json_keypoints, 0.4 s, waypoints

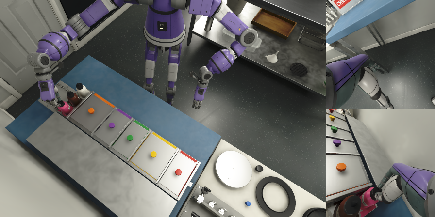R 574 -446 1013, 0 0 -100, 97 25 0, 4, tips 16 34 124, 16 61 125, 6 45 62, -10 43 56. L 273 279 750, -25 0 -97, -97 1 25, 96, tips 15 12 123, 21 -106 124, 4 -106 125, -13 -107 122. Base. Camera 961 127 1894, -45 -4 -89, -16 99 3
{"right": {"points": [573.3, -445.5, 1133.0, 561.9, -448.7, 1012.9, 585.3, -442.6, 1013.0], "thumb": [15.5, 33.6, 123.9], "index": [16.4, 60.6, 124.6], "middle": [6.5, 45.0, 62.3], "ring": [-9.9, 42.9, 55.8]}, "left": {"points": [302.7, 279.0, 866.5, 216.9, 279.2, 764.5, 329.3, 278.5, 735.9], "thumb": [15.1, 12.0, 123.1], "index": [21.1, -105.7, 124.2], "middle": [4.0, -106.2, 125.3], "ring": [-12.5, -106.9, 121.5]}, "base": [0.0, 0.0, 0.000]}

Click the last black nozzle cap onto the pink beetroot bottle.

{"right": {"points": [572.4, -445.1, 1142.4, 560.0, -448.5, 1022.4, 585.4, -441.9, 1022.5], "thumb": [15.5, 31.1, 122.9], "index": [16.4, 60.0, 124.5], "ring": [-9.9, 42.5, 56.3]}, "left": {"points": [302.8, 279.0, 866.6, 217.0, 279.2, 764.6, 329.4, 278.5, 736.0]}, "base": [-0.1, -0.1, 0.000]}
